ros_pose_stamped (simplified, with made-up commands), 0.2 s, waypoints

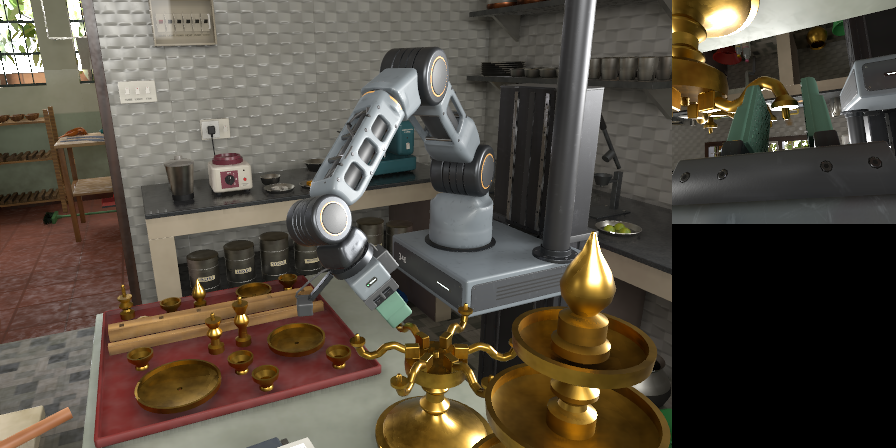R 390 302 157, -58 8 -81, -10 -99 -3, 31. Base. Camera 727 946 528, -34 -89 -31, -93 37 -3
pose: {position: {x: 0.3903, y: 0.3021, z: 0.1567}, orientation: {x: -0.952, y: 0.042, z: 0.303, w: 0.027}}
gripper: {position: 0.0308}
base: {forward: 0.0000, left: 0.0000, turn_left: 0.000}

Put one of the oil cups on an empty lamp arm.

pose: {position: {x: 0.3913, y: 0.3003, z: 0.1786}, orientation: {x: -0.951, y: 0.047, z: 0.303, w: 0.031}}
gripper: {position: 0.0568}
